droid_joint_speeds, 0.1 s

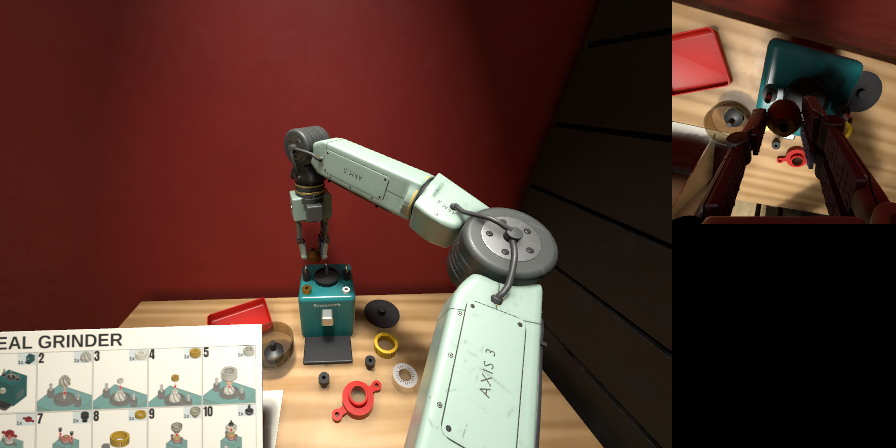R joints 20 115 -79 85 -65 102 35, 688 243 243, 0 0 -100, 57 -82 0, 34. Torso joints 600. Base. Camera 242 29 578, 83 29 -47, 33 -94 0

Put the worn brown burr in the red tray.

[-0.42, -0.03, -0.17, 0.08, -0.01, -0.19, 0.43, 0.78, 0.000, 0.000, 0.000, 0.00]
